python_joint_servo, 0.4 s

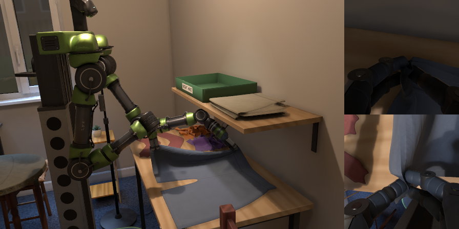R joints -10 -20 141 62 -95 112, 317 -29 136, 12 41 -91, 13 -91 -39, 0, tips 0 -2 144, 12 12 146, -12 11 146. L joints -18 24 79 30 -52 97, 737 -10 75, 64 3 -77, 15 -99 8, 0, tips 0 14 145, 12 -1 147, -12 -3 146. Torso joints 548. Base. Camera 272 -1387 670, 10 96 -27, 99 -12 -6
right.servo_j([-0.169, -0.345, 2.468, 1.088, -1.666, 1.957])
right.gripper.move(0.000)
right.move_thumb(0.000, -0.002, 0.144)
right.move_index(0.012, 0.012, 0.146)
right.move_middle(-0.012, 0.011, 0.146)
left.servo_j([-0.322, 0.421, 1.374, 0.520, -0.913, 1.685])
left.gripper.move(0.000)
left.move_thumb(0.000, 0.014, 0.145)
left.move_index(0.012, -0.001, 0.147)
left.move_middle(-0.012, -0.003, 0.146)
torso.move(0.548)
base.move(0.000, 0.000, 0.000)

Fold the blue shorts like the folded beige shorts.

right.servo_j([0.067, -0.352, 2.479, 1.262, -1.790, 1.876])
right.move_thumb(0.000, 0.027, 0.124)
right.move_index(0.012, -0.011, 0.135)
right.move_middle(-0.012, -0.012, 0.134)
left.servo_j([-0.352, 0.385, 1.421, 0.493, -0.817, 1.655])
left.move_thumb(0.000, -0.015, 0.128)
left.move_index(0.012, 0.023, 0.132)
left.move_middle(-0.012, 0.020, 0.133)
